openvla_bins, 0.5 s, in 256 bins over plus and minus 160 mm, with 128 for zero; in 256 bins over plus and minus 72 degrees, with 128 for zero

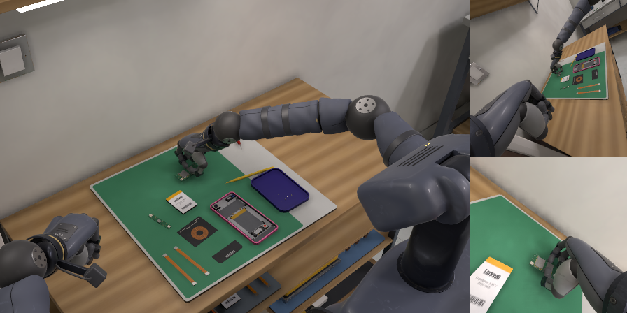R -118 38 1444, -11 78 62, -69 -51 52, 4, tips 17 33 107, 18 59 108, 6 45 62, -10 43 56, -22 42 51. L -252 175 999, 5 54 84, -24 83 -51, 0, tips 21 -44 80, 17 -48 125, 6 -44 74, -10 -40 66, -22 -39 60. Base. Camera 1796, 2 -75 -66

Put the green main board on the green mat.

128 132 131 128 128 128 0 128 128 128 128 128 128 128 128 128 128 128 128 128 128 128 128 128 128 128 128 128 0 128 128 128 128 128 128 128 128 128 128 128 128 128 128 128 128 128 128
